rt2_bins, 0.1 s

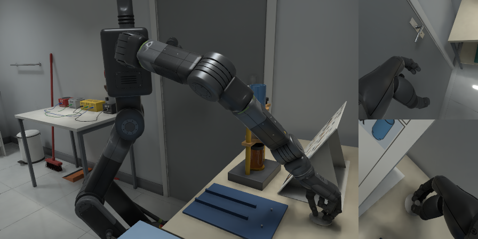R 519 -515 24, 0 1 -100, 85 -52 0, 6, tips 16 34 124, 24 54 125, 6 58 126, -10 42 56, -22 41 51. L 325 426 344, 0 0 -100, -100 -10 0, 70, tips 15 -4 124, 24 -89 126, 6 -90 126, -10 -40 66, -22 -39 59. Base. Camera 41 -1089 503, 12 96 -27, 99 -14 -5

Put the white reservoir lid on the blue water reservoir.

0 128 128 128 128 128 128 255 128 128 128 128 128 128 128 128 128 128 128 128 128 128 128 128 128 128 128 128 128 68 128 128 128 128 128 128 128 128 128 128 128 128 128 128 128 128 128 128
